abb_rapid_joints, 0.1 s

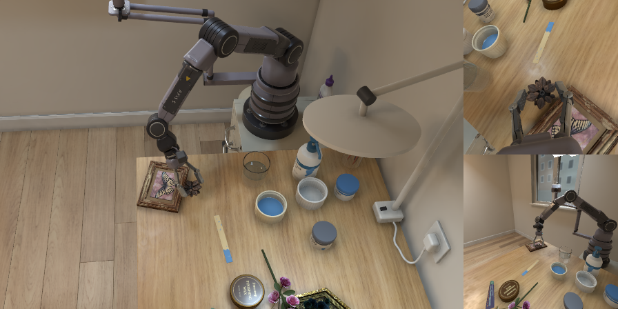R joints 52 53 85 -130 -58 -126, 412 -323 66, 49 43 -76, 65 -76 -2, 53. Camera 1204 -399 1232, -60 14 -79, 12 99 8
MoveAbsJ [52.3,52.6,84.9,-130.1,-57.8,-125.5], vmax, fine, tool0;
g_MoveTo 53.3;

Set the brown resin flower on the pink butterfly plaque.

MoveAbsJ [57.1,53.2,83.1,-130.9,-57.9,-124.5], vmax, fine, tool0;
g_MoveTo 43.9;
